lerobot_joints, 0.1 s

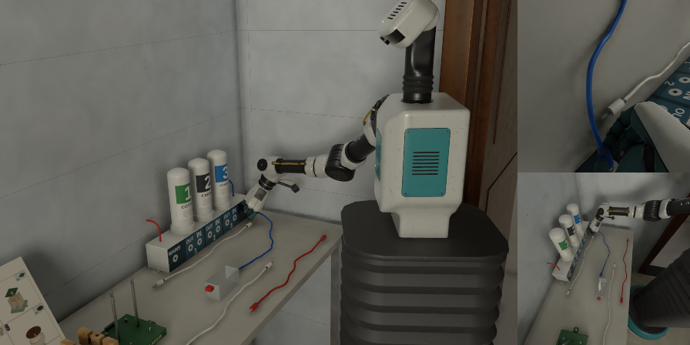R joints 23 46 49 63 -55 -125, 459 -658 851, 44 -57 -69, 34 82 -47, 3, tips 18 34 106, 18 59 108, 7 45 63, -10 43 56, -22 42 51. Torso joints 435. Base. Camera 225 1166 1646, 10 -94 -33, -99 -9 -4
{"j1.pos": 23.1, "j2.pos": 46.0, "j3.pos": 49.0, "j4.pos": 62.8, "j5.pos": -55.0, "j6.pos": -125.4, "grip.pos": 4, "thumb_x.pos": 18.2, "thumb_y.pos": 33.6, "thumb_z.pos": 106.0, "index_x.pos": 18.2, "index_y.pos": 58.9, "index_z.pos": 107.6, "middle_x.pos": 6.6, "middle_y.pos": 45.0, "middle_z.pos": 62.6, "ring_x.pos": -10.0, "ring_y.pos": 43.1, "ring_z.pos": 55.5, "little_x.pos": -22.1, "little_y.pos": 42.3, "little_z.pos": 50.6, "t1.pos": 435.1, "forward.pos": 0.0, "left.pos": 0.0, "turn_left.pos": 0.0}

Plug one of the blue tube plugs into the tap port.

{"j1.pos": 23.4, "j2.pos": 45.9, "j3.pos": 48.7, "j4.pos": 62.6, "j5.pos": -55.0, "j6.pos": -125.6, "grip.pos": 0, "thumb_x.pos": 18.7, "thumb_y.pos": 45.6, "thumb_z.pos": 100.5, "index_x.pos": 20.7, "index_y.pos": 47.4, "index_z.pos": 101.1, "middle_x.pos": 6.6, "middle_y.pos": 44.2, "middle_z.pos": 63.1, "ring_x.pos": -10.1, "ring_y.pos": 43.4, "ring_z.pos": 55.4, "little_x.pos": -21.5, "little_y.pos": 41.9, "little_z.pos": 50.7, "t1.pos": 435.1, "forward.pos": -0.1, "left.pos": 0.0, "turn_left.pos": 0.0}
